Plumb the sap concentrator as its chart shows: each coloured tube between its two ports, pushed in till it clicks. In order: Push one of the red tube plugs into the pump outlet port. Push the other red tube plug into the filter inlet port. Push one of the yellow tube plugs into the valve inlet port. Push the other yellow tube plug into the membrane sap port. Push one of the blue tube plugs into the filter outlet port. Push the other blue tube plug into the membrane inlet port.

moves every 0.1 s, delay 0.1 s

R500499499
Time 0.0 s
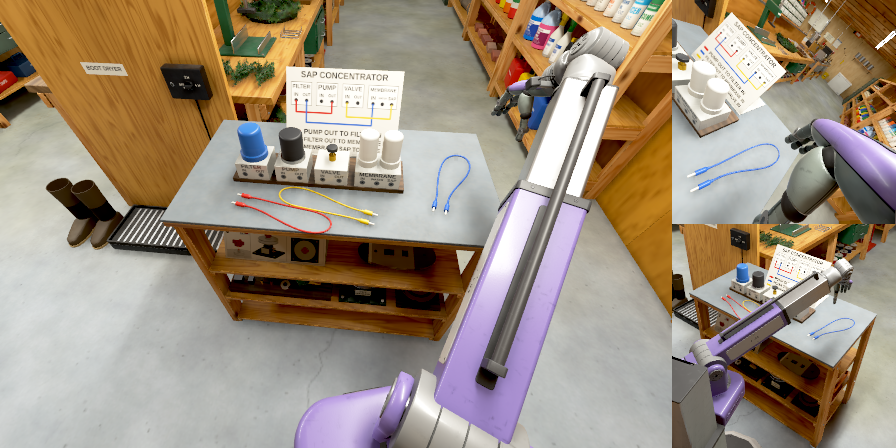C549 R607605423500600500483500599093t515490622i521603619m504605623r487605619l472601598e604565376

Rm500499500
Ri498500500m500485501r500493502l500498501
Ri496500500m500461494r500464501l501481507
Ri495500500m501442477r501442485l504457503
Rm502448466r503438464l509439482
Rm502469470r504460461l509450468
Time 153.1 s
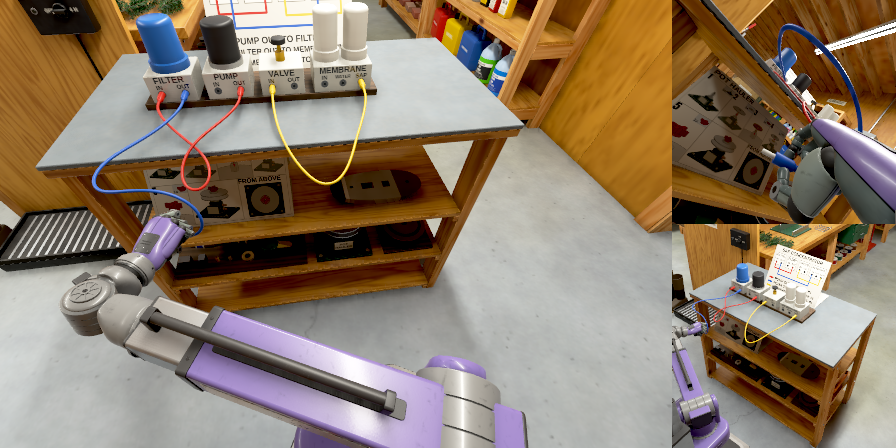C550 R419623354512579560533440573000t518537603i519559604m507533570r492529564l483531556e431606294

R532448517501519527500
R534448517501519527500
R535449515502518526500t502509495i502487491m500500499r500500498
R537450514502518526500
R539453513502518524500
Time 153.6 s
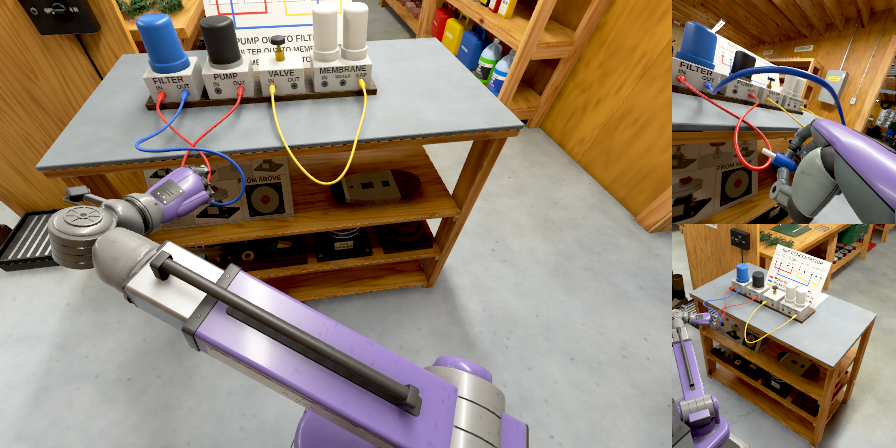C550 R434600360495580560572461558000t518536603i520559604m507533570r492528564l483531556e441581302

R541458514501517522500
R543466518500515518500
R546475525499513515500
R548484533498510510500
R550490538497508506500
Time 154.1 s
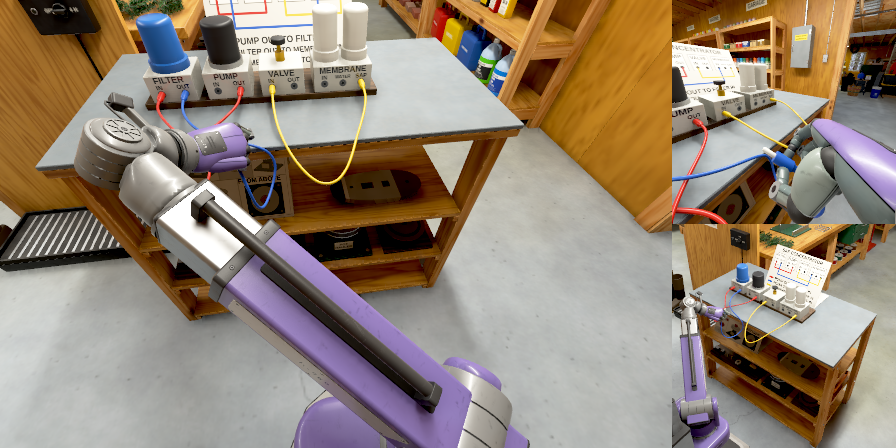C549 R455585373485578561591487539000t519536603i520559604m507533570r492528564l483531556e457564317

R550495541496507504500
R550496542495507504500
R549497542495506504500
R548497542495506503500
R545499544495506502500
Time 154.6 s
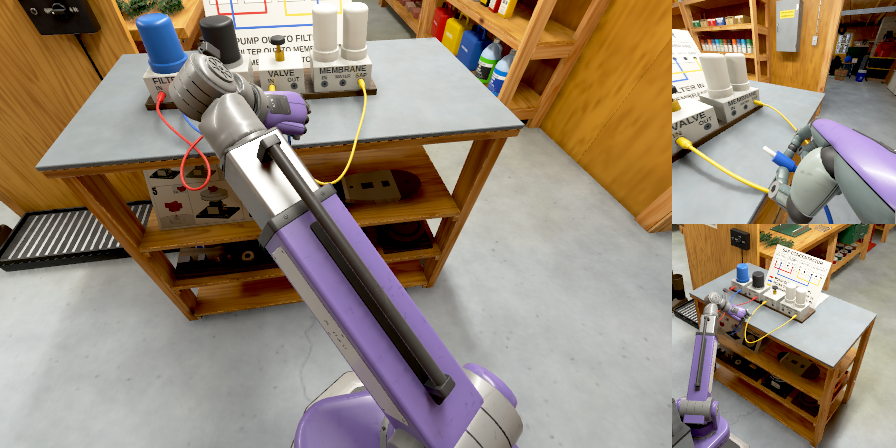C549 R481583395486582556596498528000t519536603i520559604m507533570r492528564l483531556e474559337

R540500547493506501500
R532503550492506500500
R525506551490506499500
R517511549491505498500
R511514545492504498500
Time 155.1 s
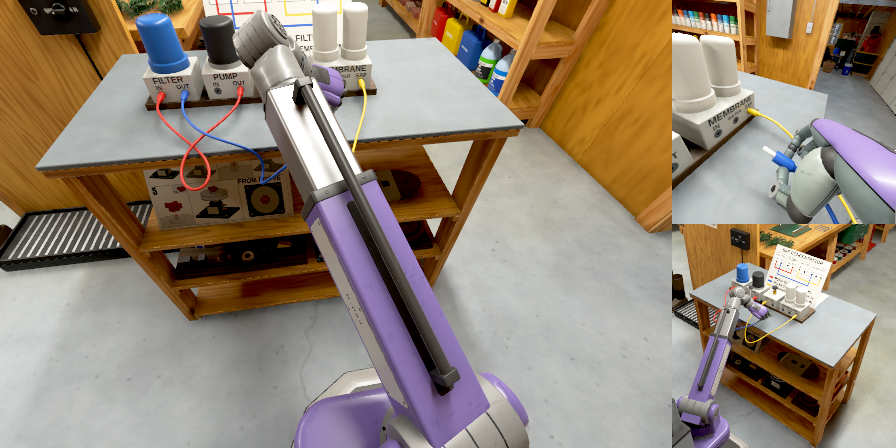C549 R494586416490589545598501520000t519536603i520559604m507533570r492528564l483531556e482555365

R505516536494503498500
R502515526
R501511515499501499500
R501507508
Rt501509496
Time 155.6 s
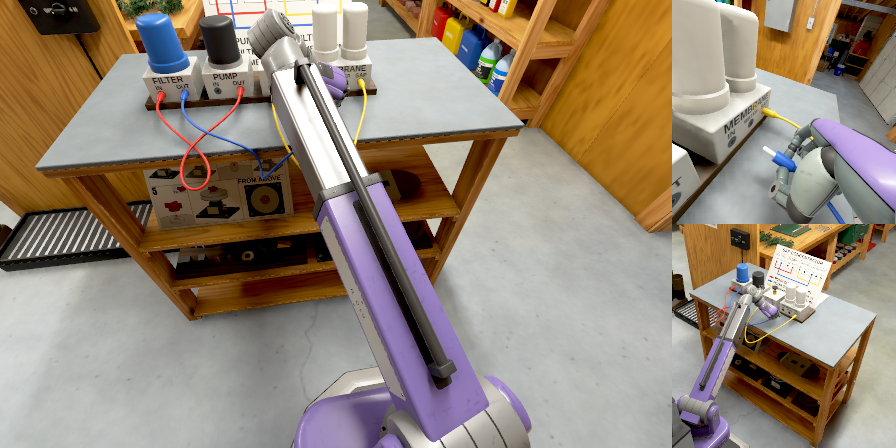C549 R495593428493591540599500516000t519536603i520559604m507533570r492528564l483531556e481559379

hold
hold
hold
hold
hold
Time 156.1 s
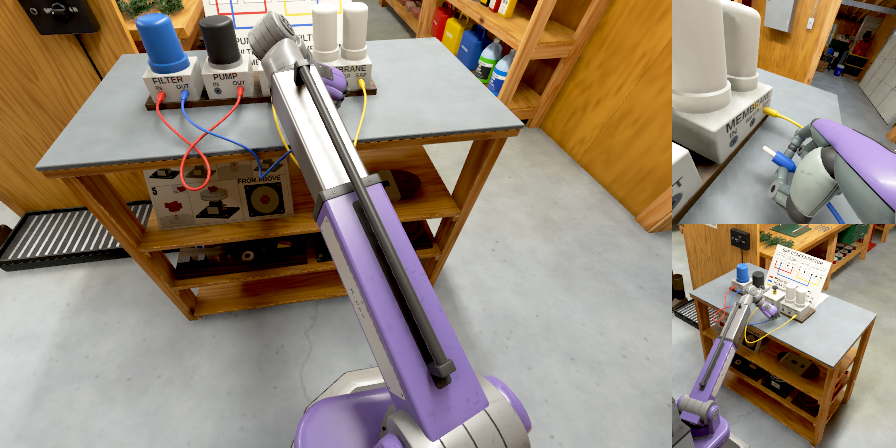C549 R495593428493591540599500516000t519536603i520559604m507533570r492528564l483531556e481559379

hold
hold
hold
hold
hold
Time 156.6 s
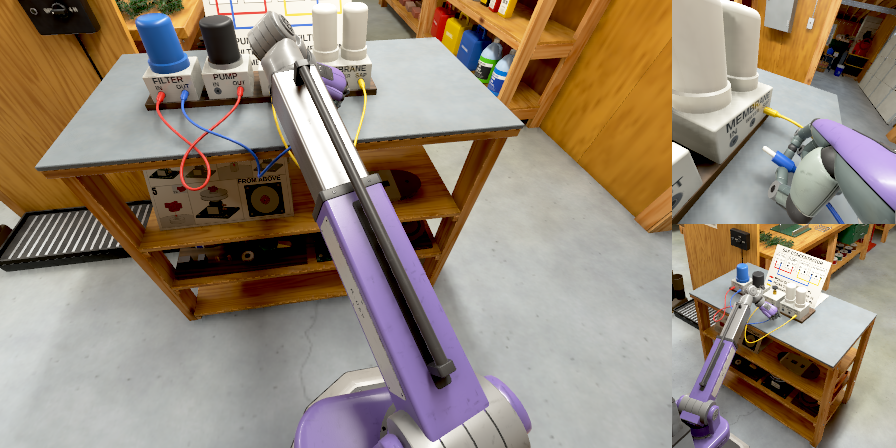C549 R495593428493591540599500516000t519536604i520559604m507533570r492528564l483531556e481559379

hold
hold
hold
hold
hold
hold
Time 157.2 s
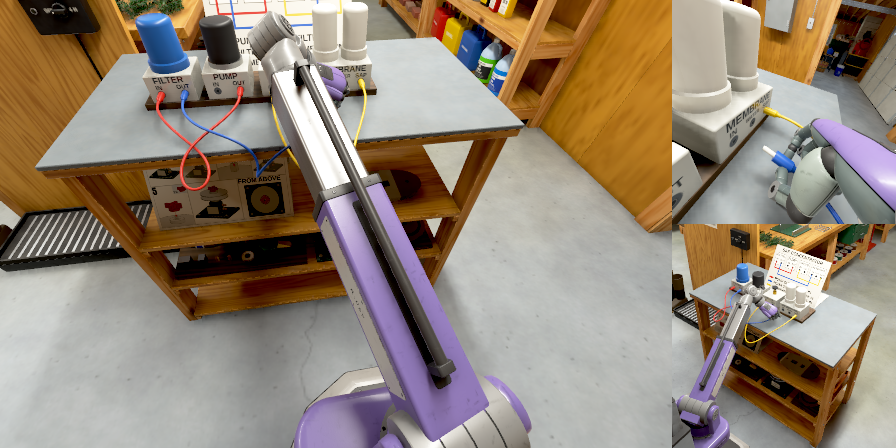C549 R495593428493591540599500516000t520536604i520559604m507533570r492528564l483531556e481559379

hold
hold
hold
hold
hold
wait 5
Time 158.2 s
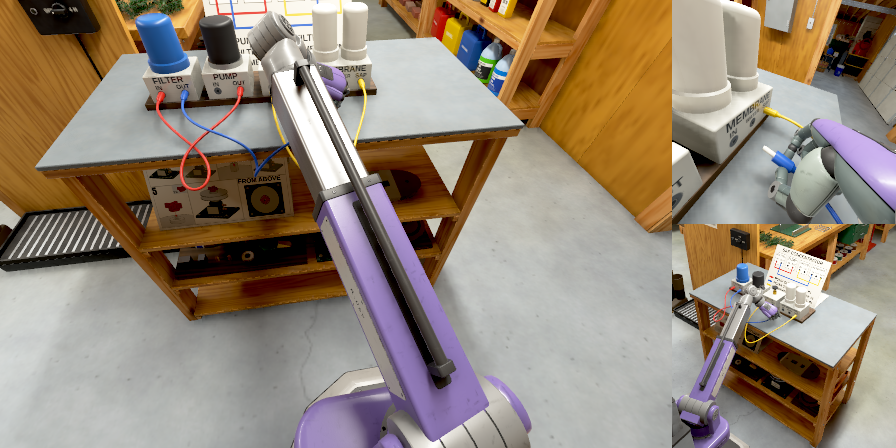C549 R495593428493591540599500516000t520536604i520559604m507533570r492528564l483531556e481559379

hold
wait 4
Rt499510495
hold
hold
hold
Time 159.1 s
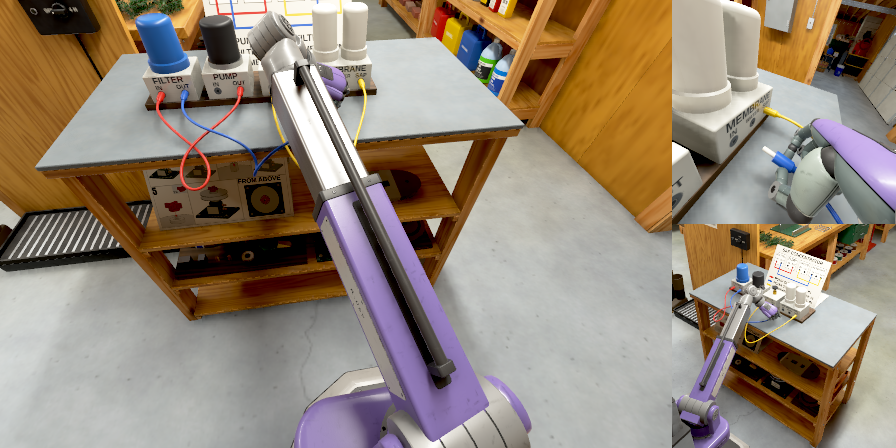C549 R495593428493591540599500516000t518536604i520559604m507533570r492528564l483531556e481559379

hold
hold
hold
hold
hold
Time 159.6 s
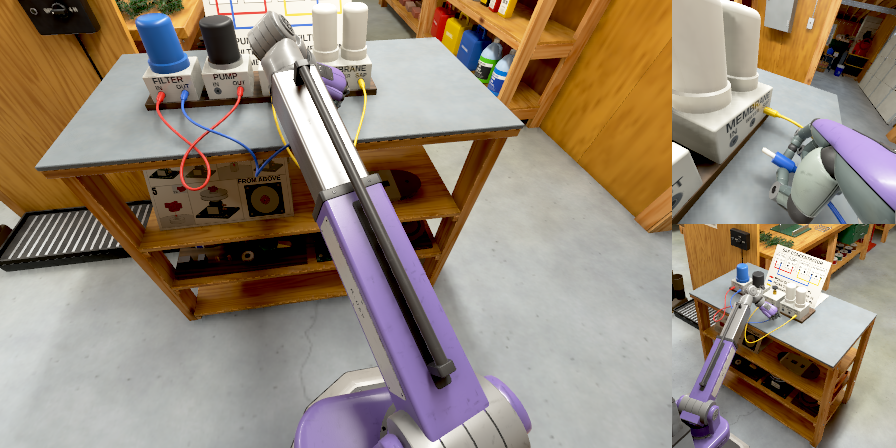C549 R495593428493591540599500516000t518536604i520559604m507533570r492528564l483531556e481559379

hold
hold
hold
hold
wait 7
R500501504
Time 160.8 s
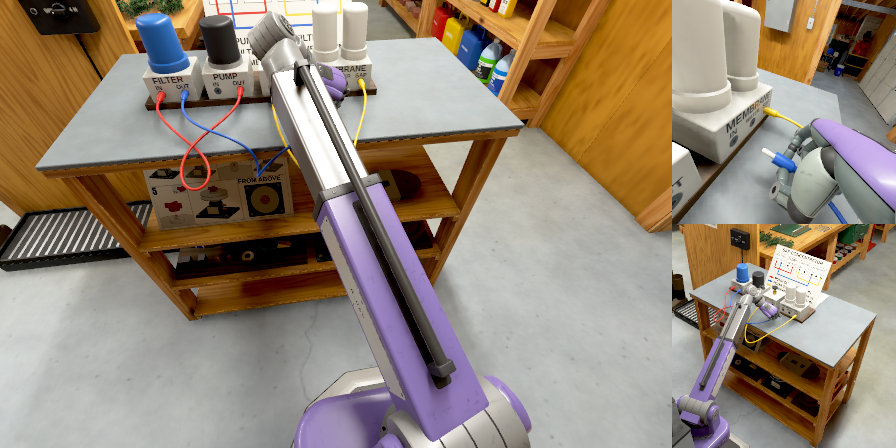C549 R495593428493591540599500516000t518536604i520559604m507533570r492528564l483531556e481559379

R499502508
R497505516
R495506520500501500500
R496506519
R497504514t501510494i501488492
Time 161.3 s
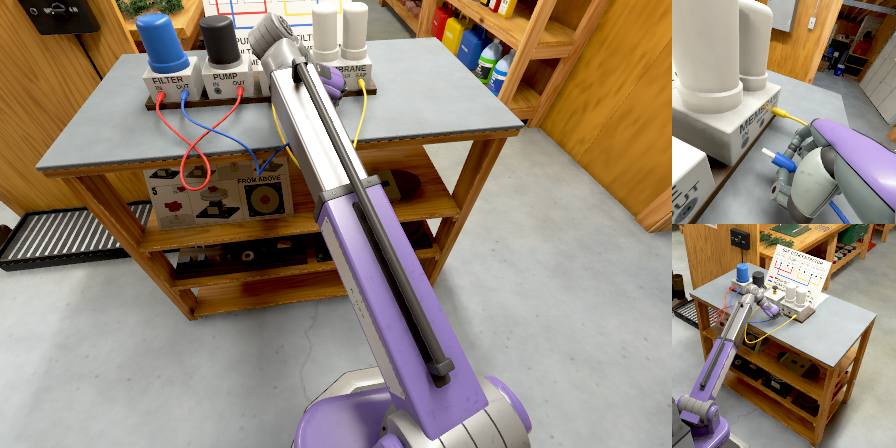C549 R493595435494591540599500516000t518536604i520559604m507533570r492528564l483531556e479561387

R499501509
R500499507
R500498506
R500499505
R500499504
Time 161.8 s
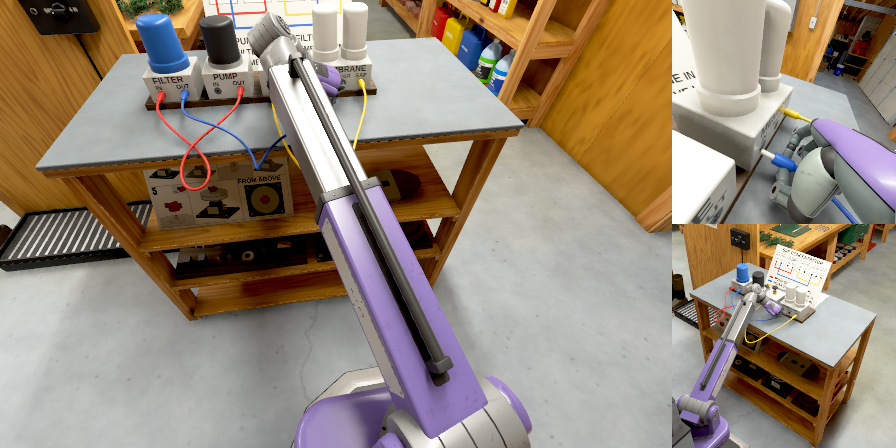C549 R492596439494591540599500515000t518536604i522558604m507533570r492528564l483531556e478561390

R501499504
R501497503t503510494
R502495502
R502493502
R502493502
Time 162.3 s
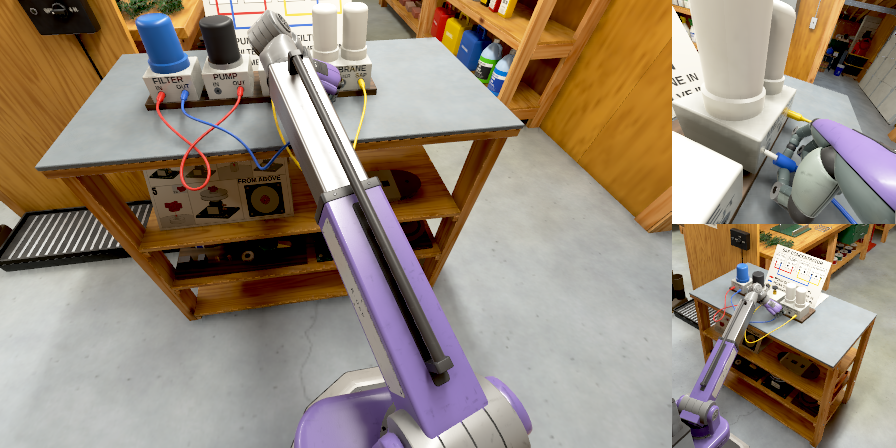C549 R492595440494591540599500515000t518536603i522558603m507533570r492528564l483531556e478560392

hold
Rt500509496i500493497
Rt500507498i500495499
Ri500496499
Rt500503499i500497499
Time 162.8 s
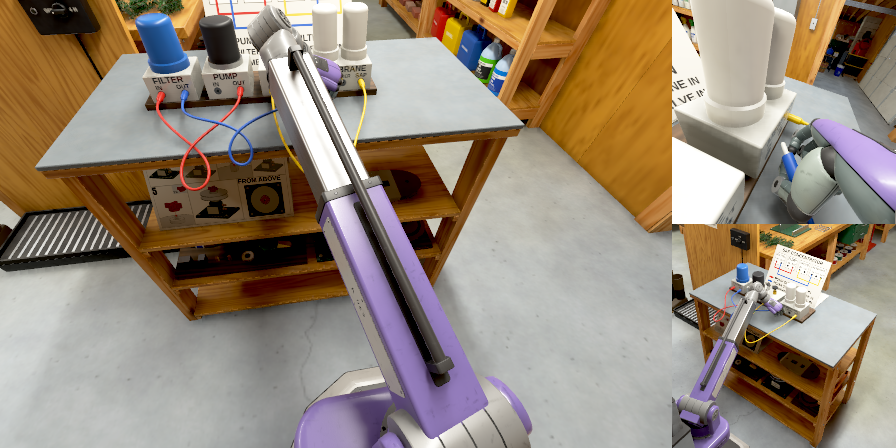C549 R492594441494591540599500515000t518542602i520552601m507532570r492528564l483531556e478559392

Rt500504498
hold
R502498496
R504498490
R505498485500501501500
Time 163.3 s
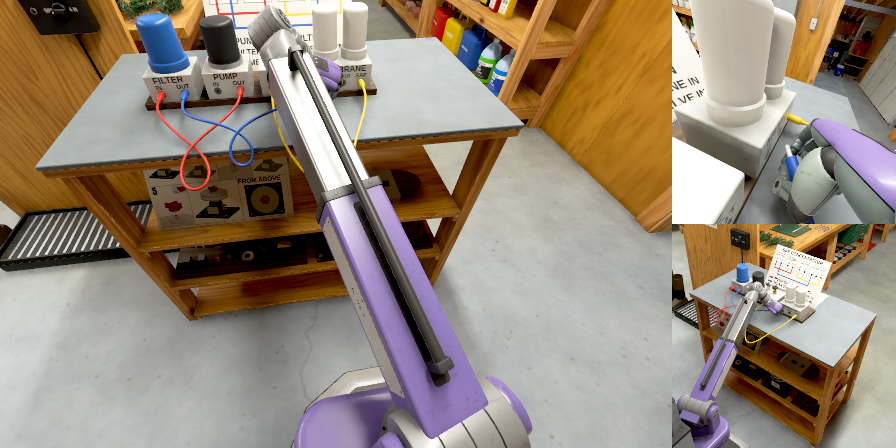C549 R493594440494591540599500515000t518542603i520552602m507532570r492528564l483531556e479559391

R504499484
R503499487
hold
hold
hold
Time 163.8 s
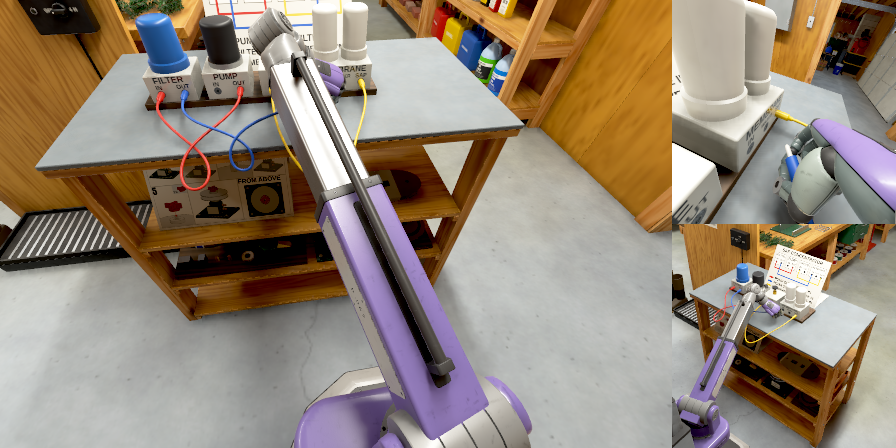C549 R494594435493591540599501515000t518542603i520552602m507532570r492528564l483531556e480559386

hold
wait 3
Re499500500
Re499500500
R501500499e499500499
Re500500499
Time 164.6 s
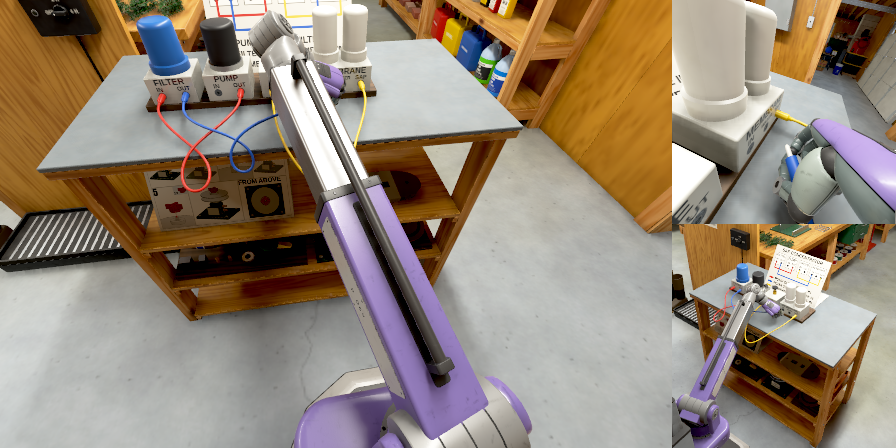C550 R495595432493591540599501515000t518542603i520552602m507532570r492528564l483531556e481560384

Re500499499
Re500498499
Re501498500
Re500498499
Re500498500
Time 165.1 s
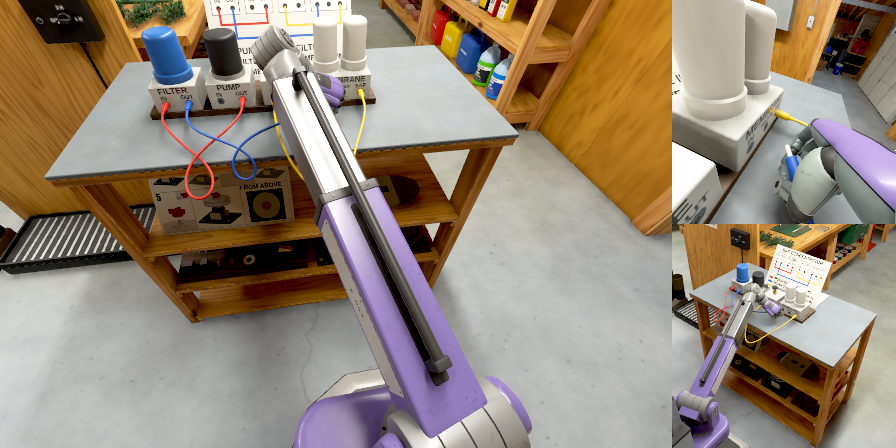C549 R496600437493591540599501515000t518542603i520552602m507532570r492528564l483531556e483564388

Re501498500
Re500497499
Re500498500
Re500497499
Re500496499
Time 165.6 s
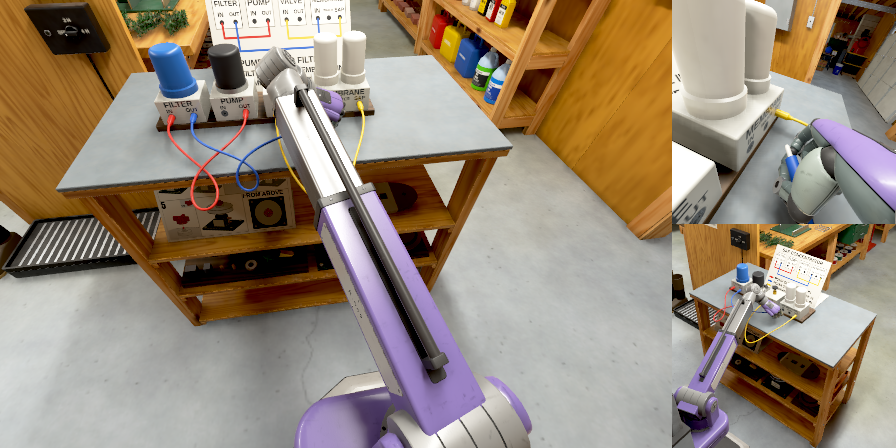C550 R492610433493591540599501515000t518542603i520552602m507532570r492528564l483531556e479573384

Re500497499
Re500497499
Re500497500
Re500496499
Re500496499
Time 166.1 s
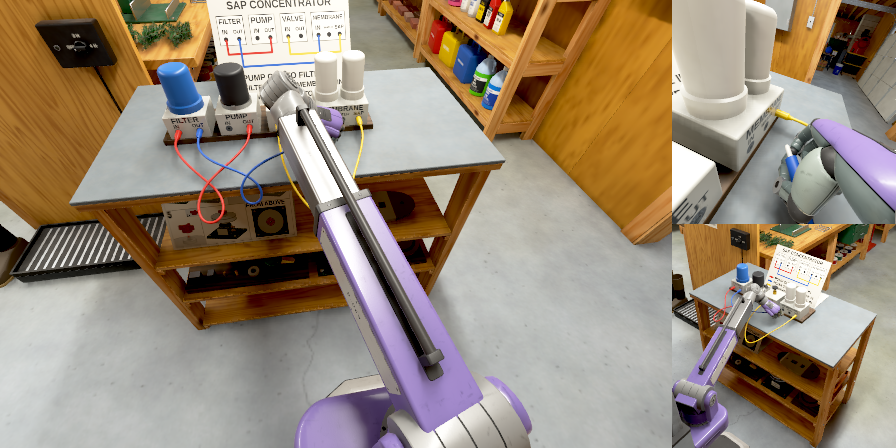C550 R496620433493591540599501515000t518542603i520552602m507532570r492528564l483531556e483582383

Re501497500
Re500496499
Re500497500
Re500496499
Re500496499
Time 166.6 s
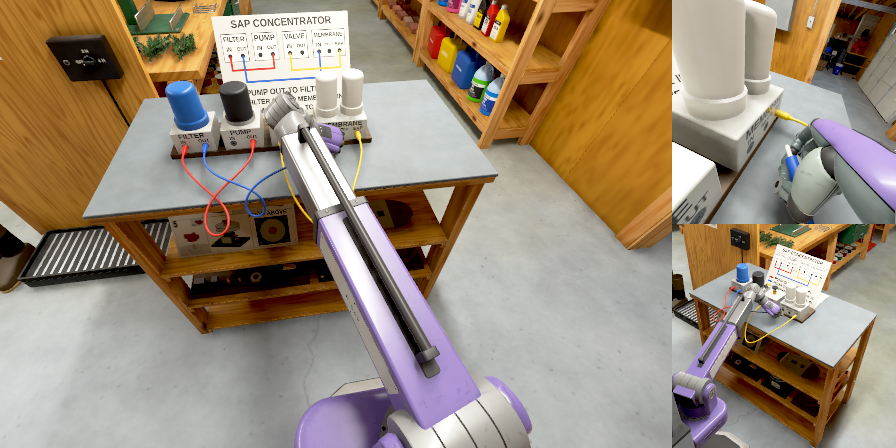C549 R495632438493591540599501515000t518542603i520552602m507532570r492528564l483531556e482592387

Re500496499
Re500496499
Re500497500
Re500496500
Re500496500
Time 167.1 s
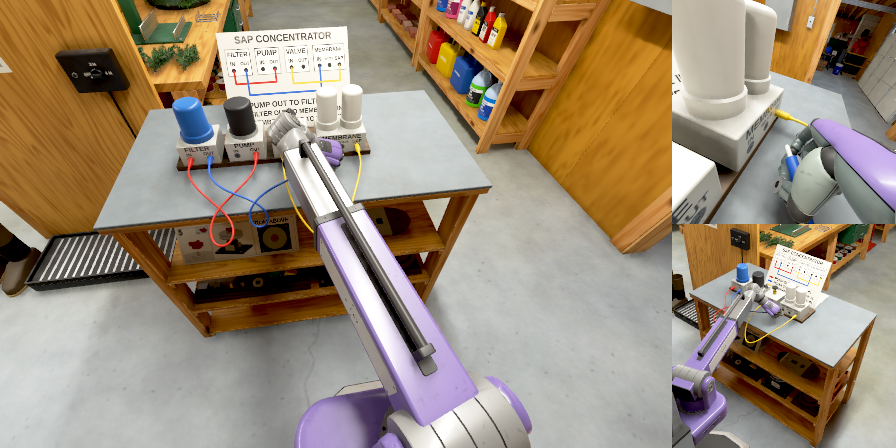C549 R490646434494591540599501514000t518542603i520552602m507532570r492528564l483531556e477604383

Re500496500
Re500496500
Re500496500
Re500496500
Re500497500
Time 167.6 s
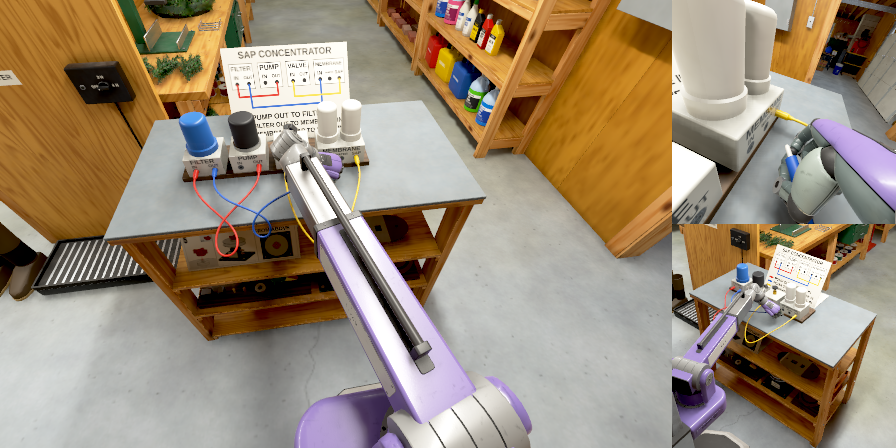C549 R497652435494591540599501514000t518542603i520552602m507532570r492528564l483531556e484608385

R501498499e500497500
Re500497500
hold
Re499498501
R501498500e500498500
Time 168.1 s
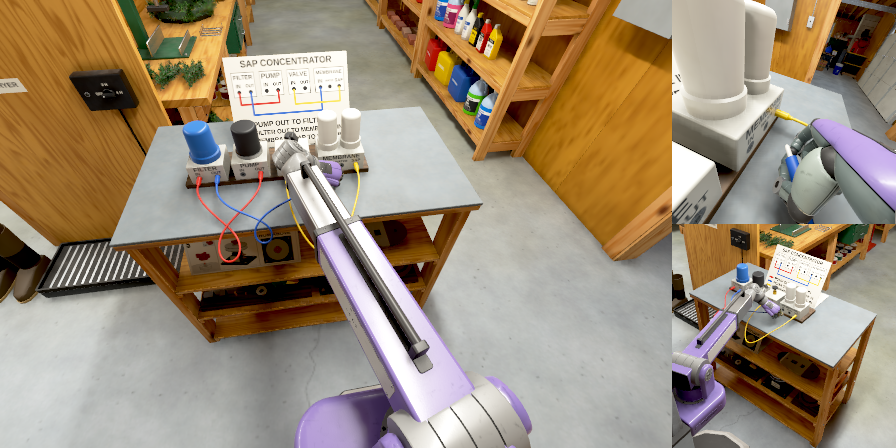C549 R495657437494591540599501514000t518542603i520552602m507532570r492528564l483531556e482613386

hold
Re500499500
hold
R501498499
hold
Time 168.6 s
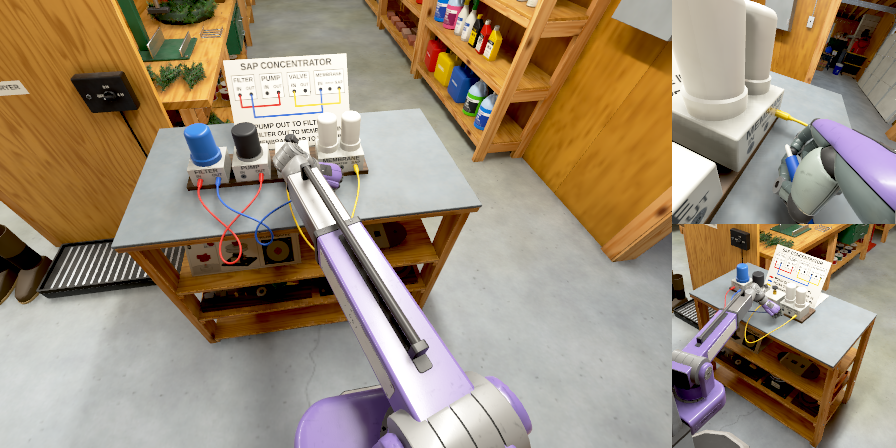C550 R495669431494591540599501514000t518542603i520552602m507532570r492528564l483531556e481624380

hold
R501499499500502500500
R500500498501506500500
R500501498501512500500
R499502497502516500500
R498502497502520500500
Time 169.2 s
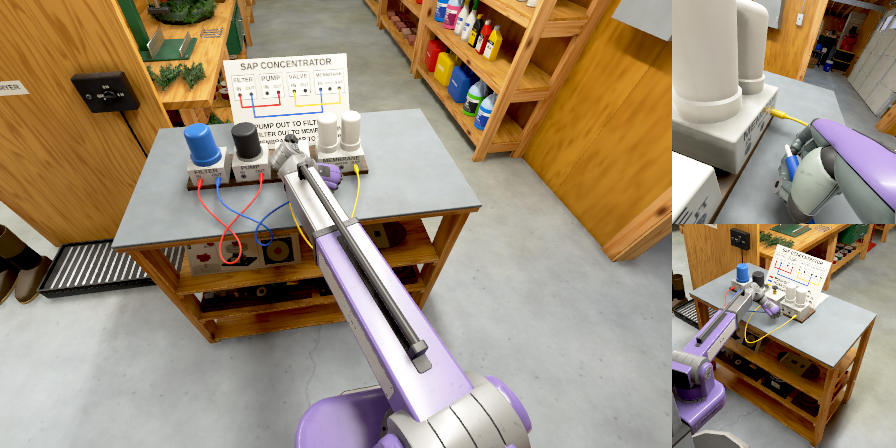C550 R494669430499591542600500500000t518542603i520552602m507532570r492528564l483531556e478625383

R498503496502523499500
R498503496502523499500t501506497i501495497
R498503497502523499500t501507496i502494496
R499502497502521499500t501509495i502492495
R499501498501514500500t501510494i502492494
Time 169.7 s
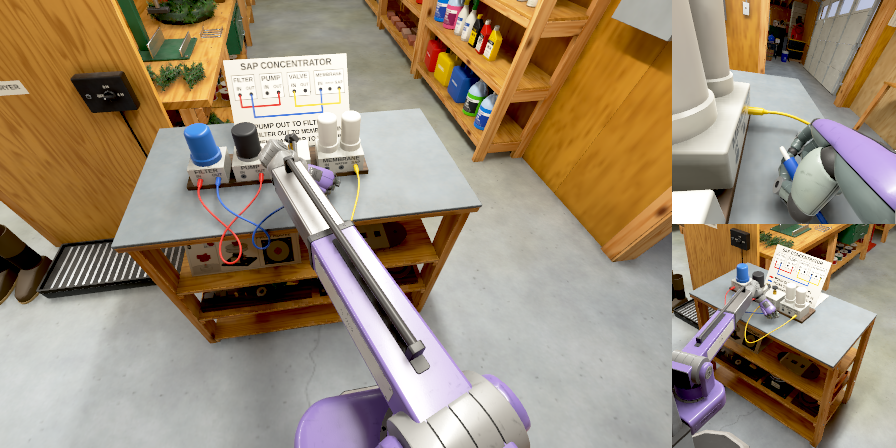C550 R494671429518589542592500461000t518542603i520551601m507532570r492528564l483531556e470628392

Rt501511493i502491493
R501499499t502511493
R501499499500500500500t502510494i502492494
Rt501504497i501497497m500499498r500500497l501500498
Rt500499500i500501500l500500498
R500501500500504500500t500497501i500504501m500499501r499500500l500500501
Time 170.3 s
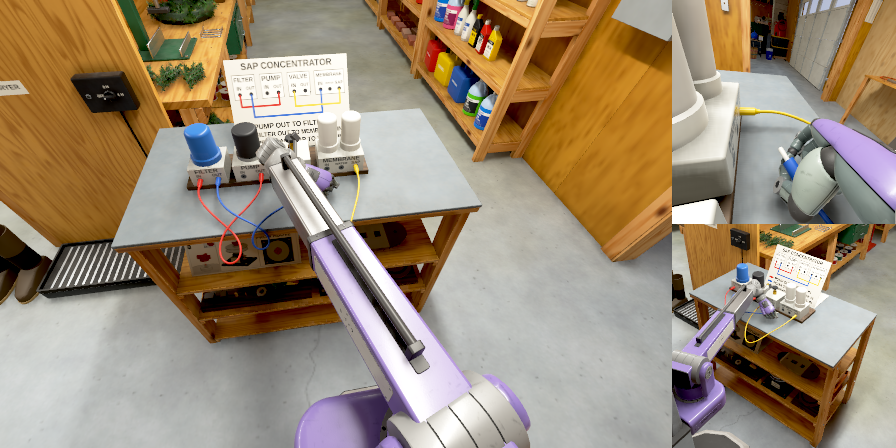C550 R493671428519589542591500459000t518542603i521551601m507532569r493528563l483531555e469628393

R500503500501511500500t499491503i498510503m500499507r499501506l500500509
R499506500501515499500t499487501i498516503m500504517r499502513l500501513
R499507499501517499500t499489499i497515503r500502509l500501510
R498507499501516499500t500490498m499505513
R499505500501515500500t500494498m499504510r500501503l500501502
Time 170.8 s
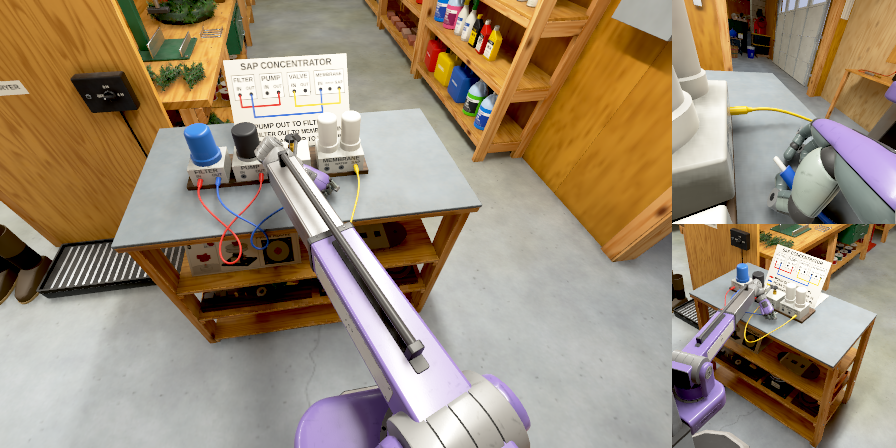C550 R493674428528588538581500441009t517527605i518568605m507534579r492530574l483531565e465631401

R500503500501510500500i500501500m499505511l500501502
Rt500500498m500504510r499501503l500501502
Rm500504510l500501504
Rt499505498i500496499m500500504l500500503
Rt499510496i501492497m500498499r500499496l501499499
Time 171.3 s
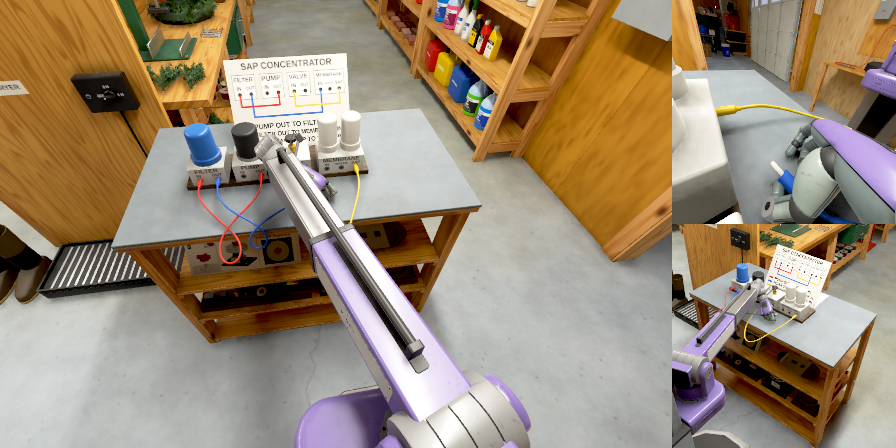C550 R493676428533587536573500432017t518521606i518570605m507537584r491531577l482532569e465632404

Rt499513495i501489495m500498496l501499496
Rt499502499i499503501m500499500r501500500l501500500
Rt500500499i499506503m500501505r500501502l500501502
Rt500498500m499502508
Rm499502508l500501502
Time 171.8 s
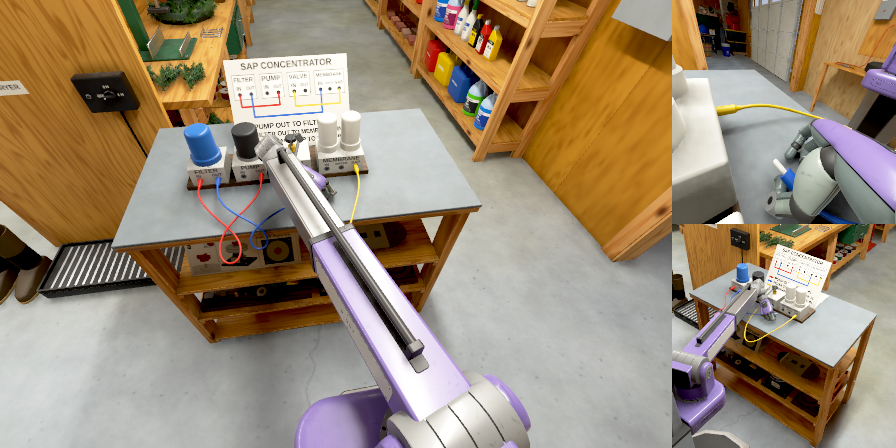C550 R493676428533587536574500432012t517525605i518568605m507535580r491532577l482532568e465632404

Rm499502508l500500502
Rm500503509l500500502
R501499499t499500498i499504500m500503510
R502498498t499496499i499508500m500503510
R504496497t498493500i498512500m499503511
